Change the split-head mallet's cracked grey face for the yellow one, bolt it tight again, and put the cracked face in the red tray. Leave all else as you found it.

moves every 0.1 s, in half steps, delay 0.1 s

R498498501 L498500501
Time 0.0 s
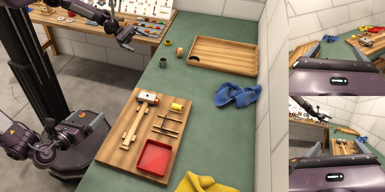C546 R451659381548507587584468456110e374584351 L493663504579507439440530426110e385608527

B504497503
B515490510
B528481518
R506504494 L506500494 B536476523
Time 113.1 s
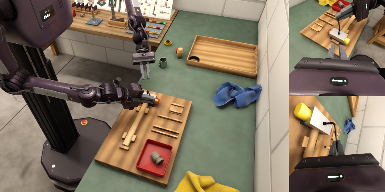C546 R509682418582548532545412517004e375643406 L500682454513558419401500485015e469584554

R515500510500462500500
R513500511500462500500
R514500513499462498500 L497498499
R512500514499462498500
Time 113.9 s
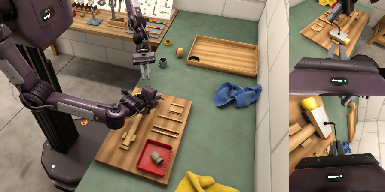C546 R516682425551548572528412539004e404641384 L501683453513558419401500485015e469584554

R506498515500466500500
R502498512499474498500
R501500506499484498500
R499500503499490498500
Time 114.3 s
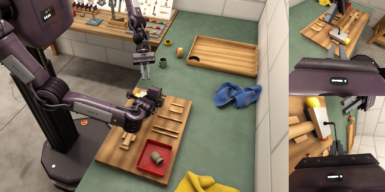C546 R517682428533548581519412544004e421633378 L501683453513558419401500485015e469584554

R498500501499494498500
hold
hold
hold
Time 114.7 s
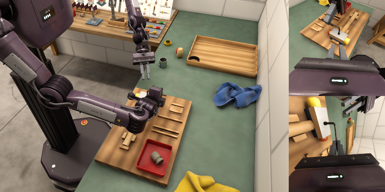C546 R517682429530547583517412544004e425630378 L501683454513558419401500485015e469584554

Re506492486
Re505488472
Re505488468
Re507486467
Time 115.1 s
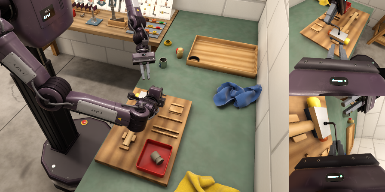C546 R517682429530547583517412544004e425629375 L501683453513558419401500485015e469584554

Re507484467
Re508482468
Re509480470
Re511478469
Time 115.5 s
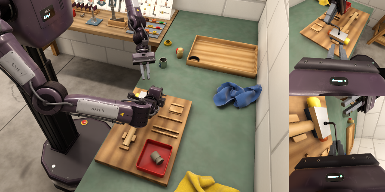C546 R517682429530547583517412544004e426626367 L501682453513558419401500485015e469584554

Re512478471
Re511478474
Re514478475
Re515474476
